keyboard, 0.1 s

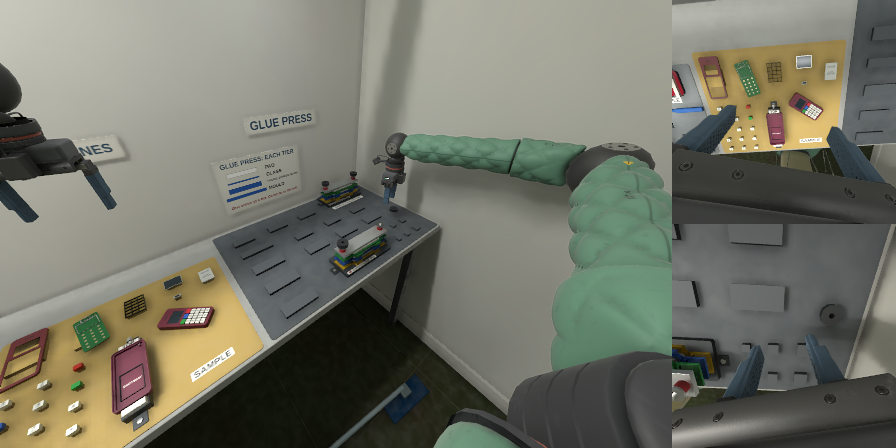R 218 447 800, 0 100 0, 56 1 83, 51. L -511 229 367, 0 100 0, 92 0 38, 110. Base. Camera 551, 0 59 81, 100 0 0

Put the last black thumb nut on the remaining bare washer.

R> d12 f7 w17 q7
